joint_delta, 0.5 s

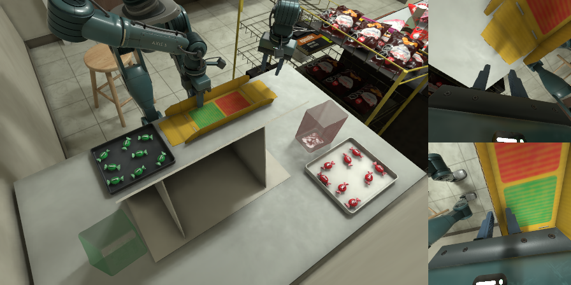R joints 82 19 -114 95 78 -64 -7, 418 -55 15, 2 0 -100, 100 -6 2, 26. L joints 72 42 -87 89 -101 84 -10, 477 216 67, -8 2 -100, -85 -53 6, 41. Torso joints 428. Base. Camera 971 -383 652, -48 35 -81, 58 82 1

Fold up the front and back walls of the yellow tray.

R507534483539459515517487 L465480515590513547999485 B500500500
